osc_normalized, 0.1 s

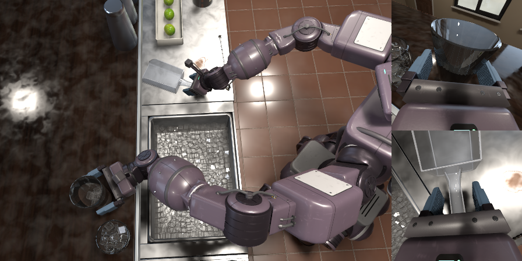R 757 200 879, 62 23 -75, 35 -94 1, 60. L 617 743 1156, 31 95 -3, 95 -31 1, 94. Camera 306 654 2058, 24 -25 -94, -74 -67 -1

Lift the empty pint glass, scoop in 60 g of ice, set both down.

[-0.022, -0.006, 0.056, 0.000, 0.000, 0.000, -0.28, -0.011, -0.051, 0.005, 0.000, 0.000, 0.000, -1.00]
